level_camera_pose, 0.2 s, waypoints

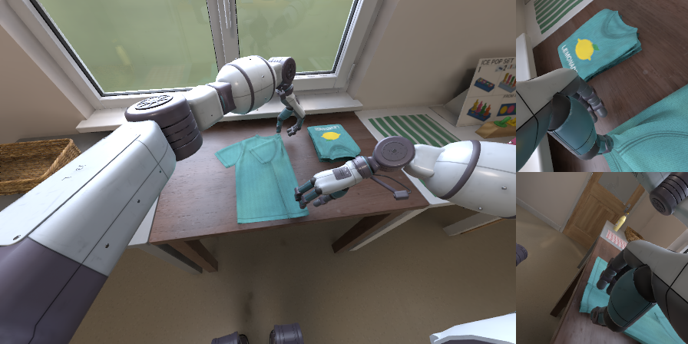R 170 499 266, -30 95 -3, -94 -30 -13, 34, tips 21 31 153, 30 86 155, 6 85 154. L 123 501 633, -30 95 -4, -94 -31 -12, 35, tips 21 -30 153, 30 -86 155, 6 -86 155. Base. Head -8 52. Camera 562, 0 79 62, 100 0 0
R542625316470595497406470487034t500500500i500500500m500500500 L531625408470595496406469488035t500500500i500500500m500500500 B500500500 E500500

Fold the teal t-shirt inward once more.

R541618316476597497404475487043t500495500i500504500m500504500 L530619408476597497404476488043t500505500i500496500m500496500
